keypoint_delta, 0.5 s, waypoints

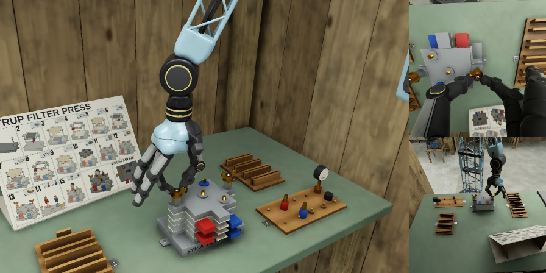R -44 460 740, -1 100 0, -88 -1 -47, 14, tips 0 -21 176, 30 107 171, 0 17 178, -30 94 176. Base. Camera 1481, 2 40 91, 100 -6 0

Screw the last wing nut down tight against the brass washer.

R500500499488500491510501510t500509497i500494503m500489496r500500500 B500500500
